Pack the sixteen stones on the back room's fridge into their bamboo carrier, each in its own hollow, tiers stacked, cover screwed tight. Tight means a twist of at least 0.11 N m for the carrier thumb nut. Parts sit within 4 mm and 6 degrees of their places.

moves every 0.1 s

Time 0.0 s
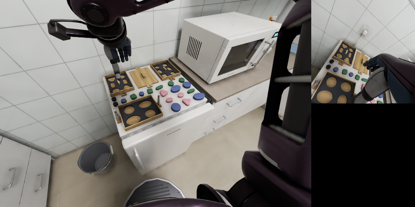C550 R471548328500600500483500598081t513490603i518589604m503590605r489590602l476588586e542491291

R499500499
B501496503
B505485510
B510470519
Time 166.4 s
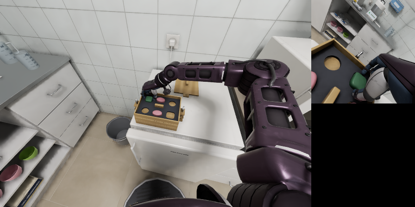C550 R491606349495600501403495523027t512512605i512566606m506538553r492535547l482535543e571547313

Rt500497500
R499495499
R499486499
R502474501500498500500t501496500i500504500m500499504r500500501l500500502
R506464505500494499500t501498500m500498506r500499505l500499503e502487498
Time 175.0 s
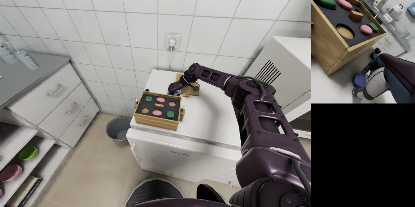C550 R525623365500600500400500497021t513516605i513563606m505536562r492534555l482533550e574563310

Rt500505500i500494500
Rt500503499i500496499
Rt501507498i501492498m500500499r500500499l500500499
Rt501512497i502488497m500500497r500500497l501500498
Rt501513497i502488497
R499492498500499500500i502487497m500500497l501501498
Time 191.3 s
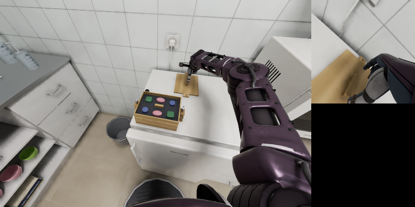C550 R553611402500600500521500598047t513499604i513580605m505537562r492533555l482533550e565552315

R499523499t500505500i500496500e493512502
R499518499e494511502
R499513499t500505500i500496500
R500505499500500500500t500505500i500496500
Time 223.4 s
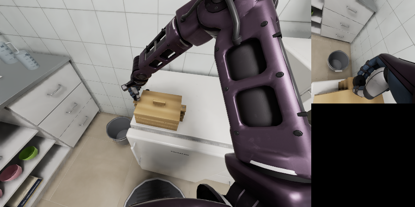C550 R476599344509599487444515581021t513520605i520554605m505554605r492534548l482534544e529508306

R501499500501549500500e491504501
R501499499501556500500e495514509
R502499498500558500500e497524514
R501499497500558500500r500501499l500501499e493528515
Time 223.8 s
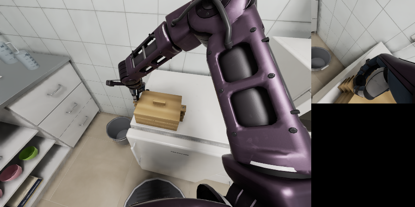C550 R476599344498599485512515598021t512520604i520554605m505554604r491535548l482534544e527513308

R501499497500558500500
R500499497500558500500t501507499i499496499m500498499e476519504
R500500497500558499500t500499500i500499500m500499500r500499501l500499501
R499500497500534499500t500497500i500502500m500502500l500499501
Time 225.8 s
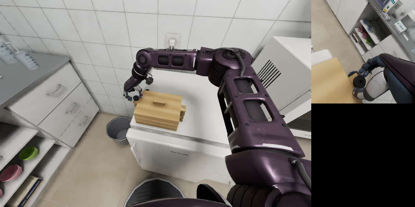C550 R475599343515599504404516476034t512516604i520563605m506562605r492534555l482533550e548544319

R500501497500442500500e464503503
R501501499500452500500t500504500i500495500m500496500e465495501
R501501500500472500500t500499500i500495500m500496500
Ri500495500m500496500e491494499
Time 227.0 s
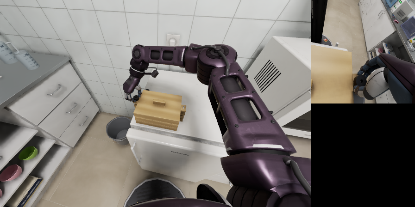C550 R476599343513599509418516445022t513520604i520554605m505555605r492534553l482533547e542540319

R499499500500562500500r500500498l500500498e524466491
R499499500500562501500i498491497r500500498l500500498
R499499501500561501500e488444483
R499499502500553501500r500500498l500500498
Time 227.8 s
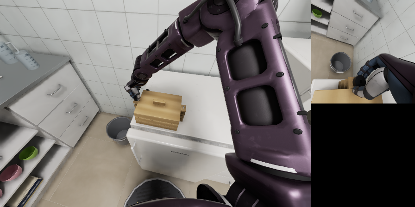C550 R476599345510599489436515575022t513519605i520553605m506554605r492535548l482535543e531509307

R502498501500543500500t501514497m499496498r500501499e487498497
R502499499500550500500t501515496i499493498m499495498e494509505
R502500498501557500500t501516496i499492498e499521513
R501499497501562500500r499501499e499532518
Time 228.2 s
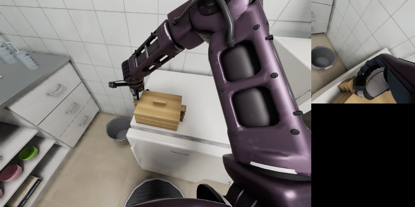C550 R476599344502599485487515598022t513519604i520554605m505554605r492535548l482535543e528511308

R501499496500563500500t501512497i499493498m500495498e491533516
R501500496500563500500t501504499i499497499m500498499r500500499e478524507
R500500496500557500500t501499500i500501500m500501500r501499500e472515500
R499499497500519500500t500497500i500503500m500503500e487501497
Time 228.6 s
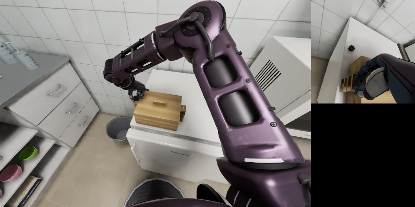C550 R476599344489599491573514567024t513519604i520555606m505556605r492536547l482535543e521521311

R499499498499474499500t500495500i500504500m500504500
R500499499499445499500i499508499m500506500r500498502l500498502
R499499499499439500500t500499500r500499505l500498505e545506510
R498499500500438501500i500504499m500503500e553518513
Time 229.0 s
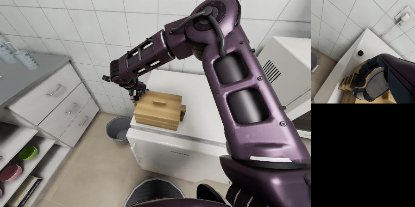C550 R476599344497599486527515595035t513515604i520562605m505562605r492534549l482533545e530520313

R498499501500438501500r499500503l500500502
R498499501500438500500i500499500r499500502l501500501
R497499500500438500500l501500501
R497500499500441500500r500500502
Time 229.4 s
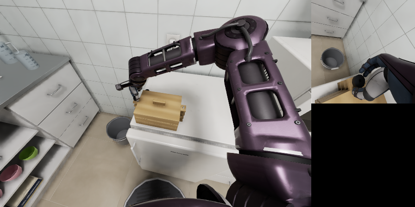C550 R476599344509599488446515583034t513516604i520563605m505563605r491534553l482533548e546527316

R498500498500443501500l500500502
R498500497500446501500r500500502e512523504
R498500496500446500500
R497500495500444500500
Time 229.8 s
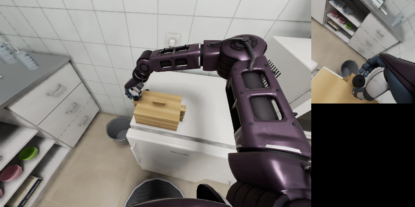C550 R475599344515599497404516522034t513516604i520563605m505563605r492534555l482533550e551537317

R498501495500441500500e486529506
R499501496500439500500t500504500i500496500m500495500e473522506
R500501497500438500500e463507504
R501501498500446500500t500504500i500496500m500495500e463495501
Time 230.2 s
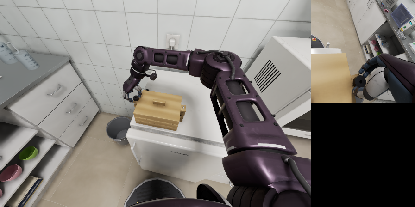C550 R475599343513599507413515453031t513517604i520561605m505560605r492534555l482533550e542545319

R501500500500468500500t499499500i500496500m500495500e475490499
Ri500496500m500495500
R501500500t499499500i500496500m500495500
R500500500501500499500i500496500m501500500
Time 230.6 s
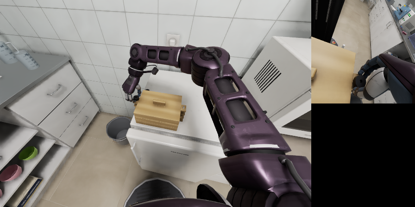C550 R476599343509599511437514424026t513517604i520556605m505555606r492534555l482533550e536543319

R500500500t500502500i500501500m500499499
Rt501508499i500498499m500496498r500500499
Rt501514497i499495498m499493497r500500497l501500498
R500500499500502500500t501515496i499493498m500492497
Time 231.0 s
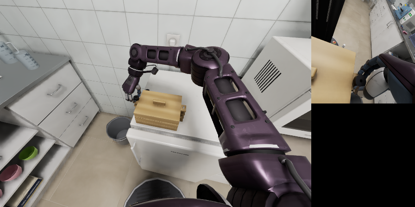C550 R476599343510599512437515424023t513520604i520556605m505555605r492534554l482533549e536543319

R500500499500520500500
R499499499501543500500t501513497i499493498m500491497r500500498l501500498e527484498
R499499499501557500500r500500498
R500499499500562500500r500500498l500500498e525465491
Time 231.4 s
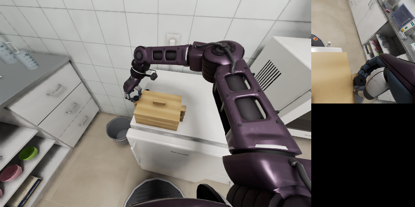C550 R475599343515599507409516461022t512520604i520555605m506555605r492534551l483533547e544538318

R499499500500562501500
R499499500500561501500r500500498l500500498e489444483
R499499501500554501500
R499498502500546500500
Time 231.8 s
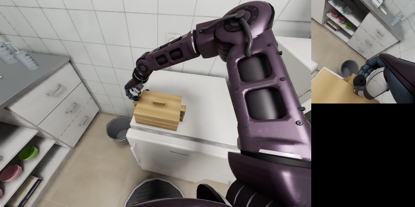C550 R475600344514599494410515540022t512520604i520555605m505554605r492534549l482533545e541519312

R500498503500540500500t503514497i499494499r500501498l500501499e460463478
R500498503501540500500e469477484
R501498502501541500500e478488489
R501498501501543500500e486496495
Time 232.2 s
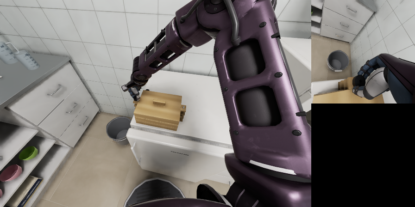C550 R476599345510599488439515578022t514519605i520554605m505553605r492534548l482534544e529508306

R501499499500549500500t500516496m499494498r500501499l500501499e493506503
R501500497500557500500e498519512
R501500497501561500500e499530517
R501500496501563500500t501514497i499495499r500501500e493535517
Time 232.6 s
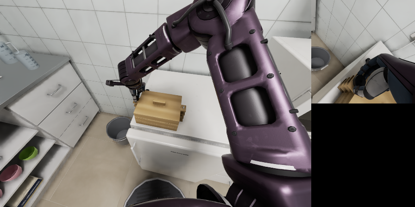C550 R476599344498599486514514598021t513520605i520554605m505553605r492535547l482535543e527514309

R501500496500563500500t501506499i500498499m500497499
R500500496499561500500t500499500i500501500m501500500r500499500
R499500496499528500500t500497500i500502500m500502500r500499500e482503497
R498499498499483500500t500495500i500504500m500504500e504491497
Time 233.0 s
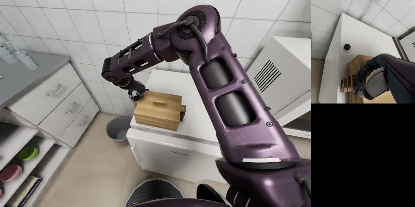C550 R476599344489599491575514564025t512518605i520556605m505555606r492535547l482535543e520522311

R499499498499449499500t501494500i500507500m500508500r500500502l500500502
R499498499499439499500t500498500m500508499r500499503l500499503e543504509
R498499500500438500500t500501500m500505499r500499506l500499505e553520514
R499499501500438501500i500501500m500501500l500499503
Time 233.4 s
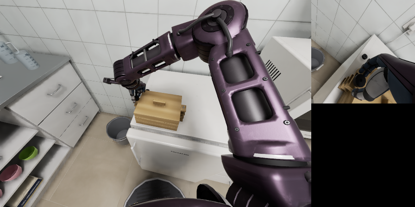C550 R476599344498599485521515597036t513514605i520562605m505563605r492534549l482534545e534522314

R499500501500438500500l500500503
R497500500500439500500r500500503l501499503
R496500499499440500500
R497500498499444500500
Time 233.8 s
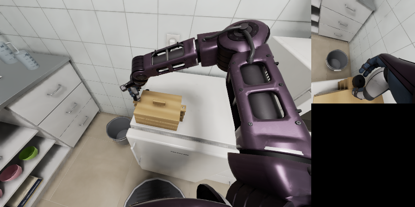C550 R475599344511599489433516573035t513516605i520563605m505563605r492534555l482533550e548529316

R498500497499446501500e512522504
R498500495500446501500
R498499495500445501500
R499500495500442500500e488528506
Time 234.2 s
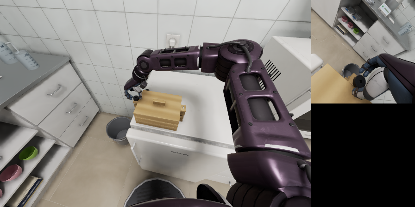C550 R475599343515599499401515507035t513516605i520563605m505563605r492534555l482532550e551540318

R499501496500439500500t500505500i500495500m500495500e476525506
R499502497500438500500e465510504
R500502498500443500500t500505500i500495500m500495500e460498502
R501500500500464500500t500500499i500495500m500495500e472489499
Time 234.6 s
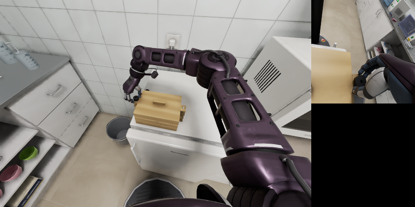C550 R475600343511599510427515433027t513518605i520558605m505558605r492534555l482532550e539545319

R501500500501484499500t499500500i500495500m500495500
R501500500501497499500i500495500m501495500
Rt500501500i500499500m500499500
Rt500507499i499497499m500497499r500500499l500500499
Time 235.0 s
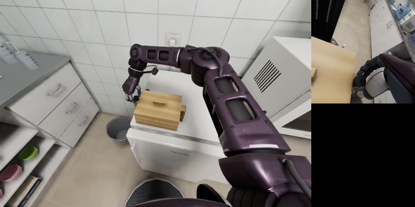C550 R476600343509599511437515424024t513518605i520555606m505555606r492534555l482532550e536543319

Rt501513497i499494498m500494497r500500498l500500498
Rt501515496i499492497m500492496r500500497
R500500499501514500500l501500498
R499499499501537500500r500500498l501500498e523487499
R499498499500553500500r500500498
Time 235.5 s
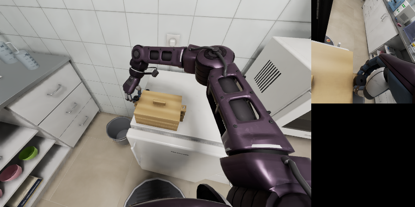C550 R476600343511599511428516432021t513521604i520554605m505554605r492534553l483533548e541541319

R500498499500559500500m500493498r499500498l500500498e526470493
R500499500500561501500r499500498l500500498
R499498500501560501500e496448485
R499498500500554501500r500501498l500501498
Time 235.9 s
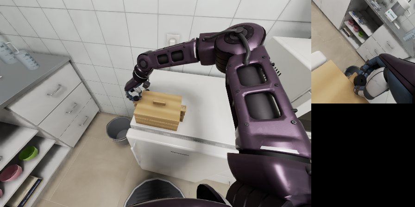C550 R475600343515599498402516516021t512521604i521554605m505555605r492533550l482533545e546526315

R499498501500545500500
R499498503500539500500
R499498503501537500500e465471482
R500497502501537500500r500501499l500501499e475483487
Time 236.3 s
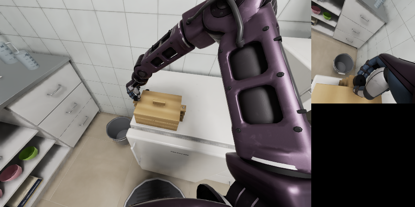C550 R475600344512599490427515567021t513520604i521554605m506554605r492534549l482534544e532510308

R501498502501538500500e483491492
R501498501500542500500e488498497
R501499499500551500500e493507504
R502499497501558500500r500501499l500501500e496518510
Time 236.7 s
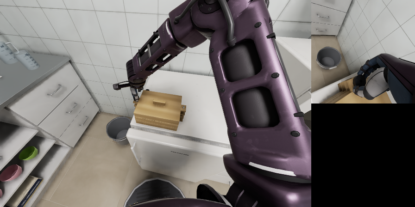C550 R476600344504599485477516596021t513520604i521554605m506554605r492535548l482535543e527509306

R502499497501560500500e496527515
R501499496501558500500e491528513
R501499496500555500500
R500499497500549500500
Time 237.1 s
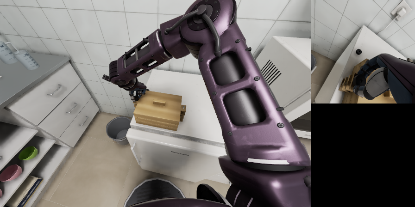C550 R476600344493599487545514588021t513520604i521554605m506554605r492536547l482535543e524519311

R500500497500541500500
R500500498500529500500e489511502
R499499498500514500500
R499500498500504500500
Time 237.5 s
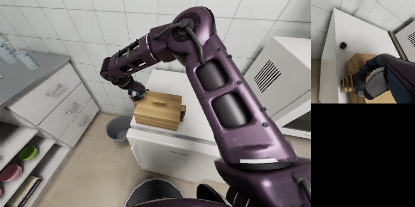C550 R476600344488599492583514554021t512520604i521554605m506554605r492536547l482535543e518523311

hold
hold
Rt502511498i499495499m499494498
Rt501504499i499498499m500498499
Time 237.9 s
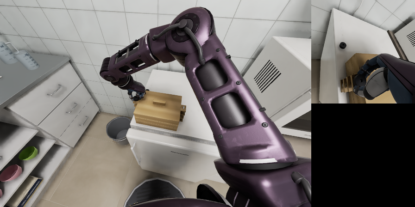C550 R476600344488599493583514554021t513520604i521554605m505554605r492536547l482535543e518523311

Rt500499500i500501500m500501500
Rt500497500i500503500m501503500
Rt500495500i500504500m500504500
Rt500492500i500509500m500510500r500498502l500500502
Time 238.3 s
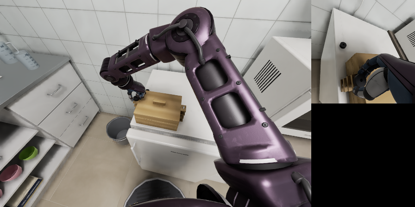C550 R476600343488599492583515554027t513518604i521558605m506558605r492536547l482535543e518523311

Rt500496500i499508500r500498505l500498504
Ri499505500m500507500r500498505l501497504
Rm500504500r500500503l501498504
Ri500501500m500503500r500500502l500500502
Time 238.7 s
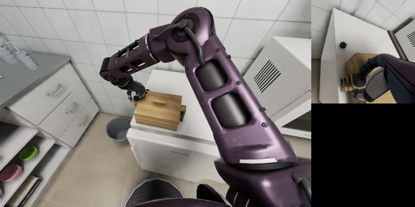C550 R476600344488599492583514554039t513514604i520564605m505565605r492534552l482533548e518523311

R500498500r500500502l500500502
R500488500500498500500
R500476501500494499500m500502500r500500502l500500502e504483493
R502463508501482499500t500505500i500498500m500498500l500500501e506470487
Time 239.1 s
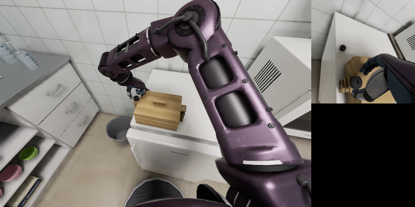C550 R476594344489599492580514559040t513514604i520565605m505568605r492534554l482533550e519520310

R504457516502469498500t500501500i500499500m500497500e515468487
R507472528503459498500t500504500i500498500m500498500e528486499
R510497537503454498500t500499500i500500501m500498500e535508511
R510519539503452498500e541528520
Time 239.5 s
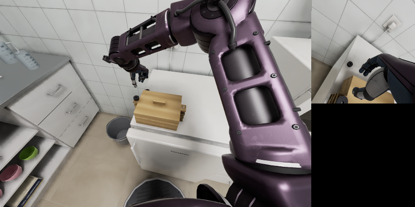C550 R480586357497600491535510593035t513516604i520564606m505564605r492534555l482533550e528514309

R509528535504452499500e543536520
R508533531505452500500e539537516
R508536529505452501500i500500499e534537512
R509537529505456502500e527539510
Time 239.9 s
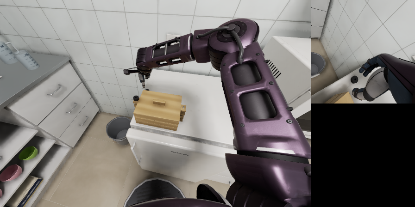C550 R483597368502600495478505597036t513515604i520564606m505564605r492534555l482533550e543528316

R508537529504459502500
R508533527503467502500
R506525523502477502500
R504515515502488502500
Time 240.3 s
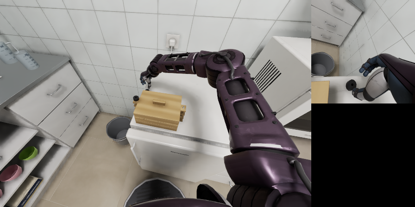C550 R486611380501600499435501576036t513515604i520564605m505564605r492534555l482533550e547544319

R502507506501495501500
hold
hold
hold
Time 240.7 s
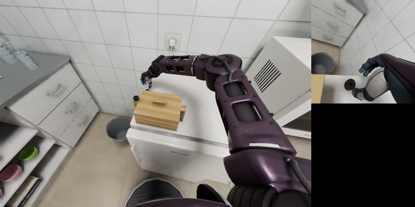C550 R486612381500600500433500574036t513515604i520564605m505564605r492534555l482533550e548548319

R499508499
R499516499
R499523499
R499523499t500504500i500496500m500495500
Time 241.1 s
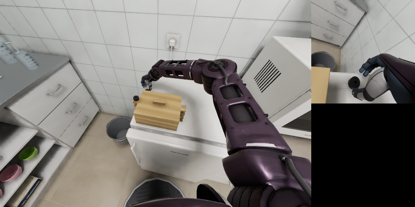C550 R486619381500600500433500574036t513515604i520564605m505564605r492534555l482533550e547551319

R499519499
R499513499t500504500i500496500m500495500
Rt500504500i500496500m500495500
R499501499i500496500m500495500
